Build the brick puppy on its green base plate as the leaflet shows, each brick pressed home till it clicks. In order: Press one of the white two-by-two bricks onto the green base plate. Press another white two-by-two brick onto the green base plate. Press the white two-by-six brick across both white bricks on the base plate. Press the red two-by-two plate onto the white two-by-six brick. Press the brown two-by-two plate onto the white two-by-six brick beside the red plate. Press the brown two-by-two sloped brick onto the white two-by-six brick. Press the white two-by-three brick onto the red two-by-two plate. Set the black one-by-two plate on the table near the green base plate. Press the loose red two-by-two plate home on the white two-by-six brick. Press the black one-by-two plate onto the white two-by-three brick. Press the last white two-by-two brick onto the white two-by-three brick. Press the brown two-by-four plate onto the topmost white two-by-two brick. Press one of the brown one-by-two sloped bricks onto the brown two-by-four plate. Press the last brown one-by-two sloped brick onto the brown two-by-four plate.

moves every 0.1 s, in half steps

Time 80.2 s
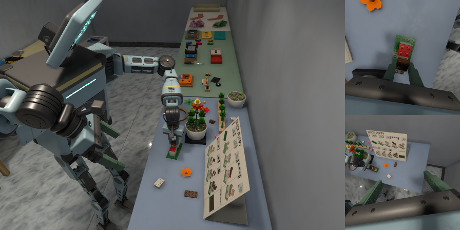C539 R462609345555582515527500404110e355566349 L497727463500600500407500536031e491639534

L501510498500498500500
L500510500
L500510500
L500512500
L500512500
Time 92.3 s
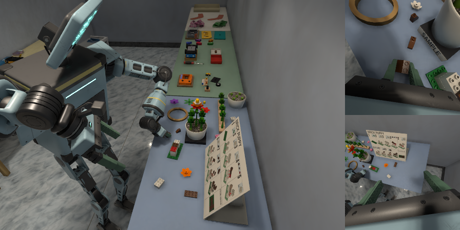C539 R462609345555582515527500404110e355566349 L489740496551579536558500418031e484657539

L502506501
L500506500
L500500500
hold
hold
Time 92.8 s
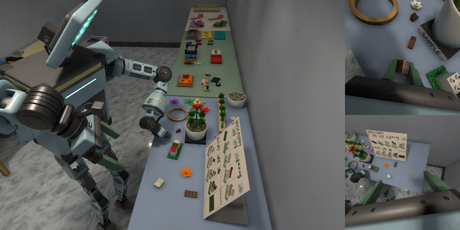C539 R462609345555582515527500404110e355567348 L489740496550579536558500418031e484657539

hold
hold
hold
L500500500500500500513
hold
hold
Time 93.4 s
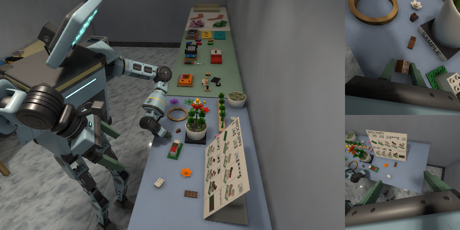C539 R462609345555582515527500404110e355566349 L489740496551579536558500418044e484657539

hold
hold
L500496500
L500492500
L500484500499502502500
L500478500500506503500
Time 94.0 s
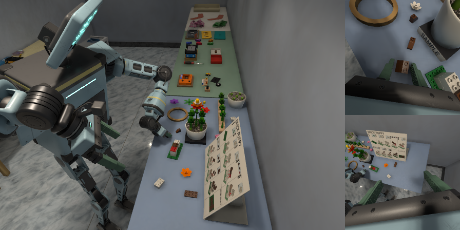C539 R462609345555582515527500404110e355566349 L489738496550579535557500418044e485656540

L500474497499514504500
L500478497498520506500
L502486497497528508500
L502494497496532509500
L501496496496534509500
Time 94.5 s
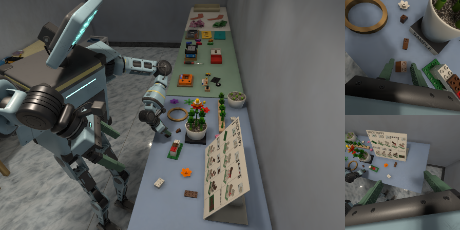C539 R462609345555582515527500404110e355566349 L489733495552583522539501408044e484650547

L501496496496536509500e495472531
L501496496498536510500
L501496496498534510500
L498498496498534510500
L500498497499536512503
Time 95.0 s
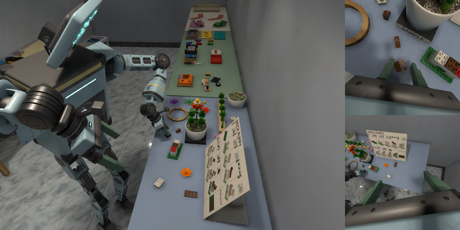C539 R462609345555582515527500404110e355567348 L489732494548588503506501400044e482643556

L500496497500536510500
L500498497500534510500
L500498497502534511500e484488530
L498498499502536511500
L500498500502536511500
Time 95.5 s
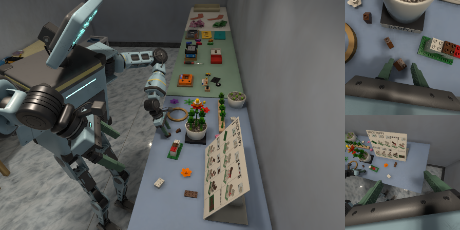C539 R462609345555582515527500404110e355566349 L489731493538592490472501404047e478639564

L500498500503536510500e484490526
L500498500503534510500
L499498502506534509500
L500496500506536509500
L500498500506536509500
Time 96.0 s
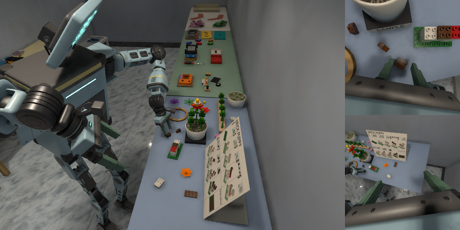C539 R462609345555582515527500404110e355566349 L489731493525595483441501419047e476636568

L499498502507534507500
L498500503507532507500e498498503
L499504502505530506500
L499510502504524505500
L500512500502514504500
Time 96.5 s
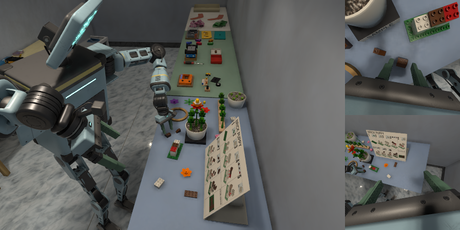C539 R462609345555582515527500404110e355566349 L488732494514598483421500439047e476635568

L500512500503508502500
L499510502
hold
L500502500
hold
hold
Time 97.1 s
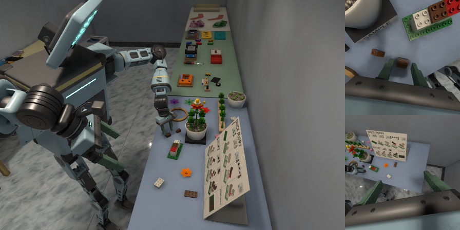C539 R462609345555582515527500404110e355566349 L488734494512598484418500442047e477635567

L500506500
L498512499
L498520499
L500524500497502500500
L500518500
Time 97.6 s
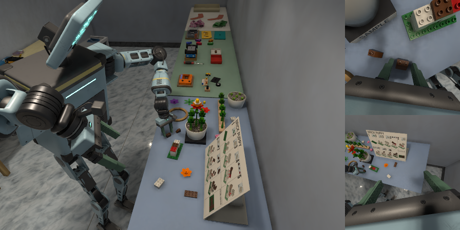C539 R462609345555582515527500404110e355566349 L488737494512598483418500442047e478637565

L500510500500500500500
L500504500
hold
hold
L500500500500500500460
L500500500500500500460
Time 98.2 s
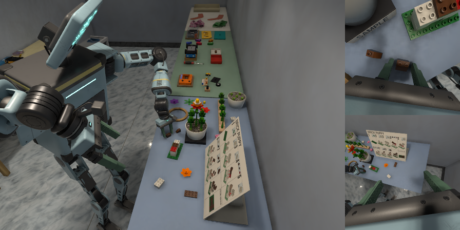C539 R462609345555582515527500404110e355566349 L488739494512598483418500443043e478638565

L500500500500500500460
L500500500500500500469
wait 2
L500498500
L500496500
L500490500500498500500
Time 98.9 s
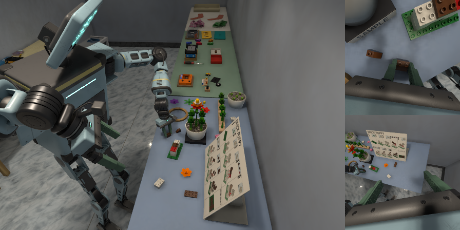C539 R462609345555582515527500404110e355566349 L488739494512598483418500443030e478638565

L500484500500496500500
L502478497500490500500
L505474493500484500500
L506476492500476500500
L504480491500470500500
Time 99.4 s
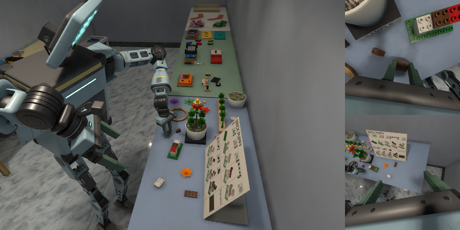C539 R462609345555582515527500404110e355566349 L489733493514598484426500433030e477636566

L504484491500466500500e507498490
L506486492500464500500e509498487
L507486490500466500500e509500487
L505486489500466500500e509502487
L505484489501464498500
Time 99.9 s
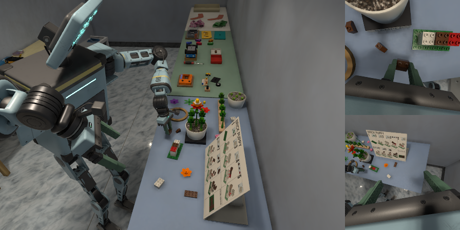C539 R462609345555582515527500404110e355566349 L490729490518598490452500412030e479636563

L505486489501464498500
L505488489498464499500
L506488492500464500500
L507488490500464500500
L506490487500464500500
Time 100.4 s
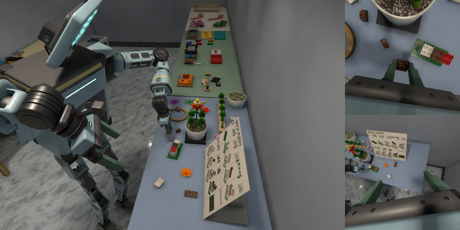C539 R462609345555582515527500404110e355566349 L492725487521598497485500401030e481638559

L506492487500464500500
L508494486500464500500e514500473
L508496486500464500500
L509496484500464500500
L506498485500466500500
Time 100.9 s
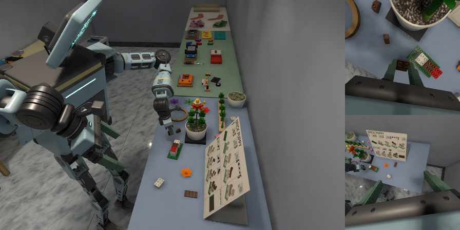C539 R462609345555582515527500404110e355566349 L494723483520598504520500402030e485639553

L507496483500466500500
L506498485500464500500
L506498485500464500500
L506496485500464500500
L508496486498464499500e510500475
